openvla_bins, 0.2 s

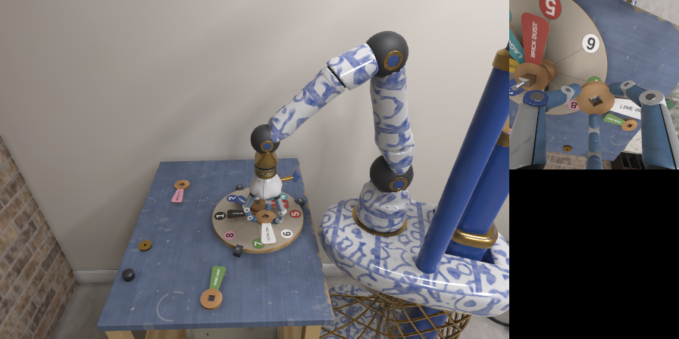R 34 132 951, 3 82 57, -19 56 -80, 50, tips 0 -30 146, 29 17 146, -32 18 146. Base. Camera 784, -2 -82 -58

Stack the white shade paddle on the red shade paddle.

120 104 152 127 76 92 64 128 128 128 128 128 128 128 128 128 128 128 128
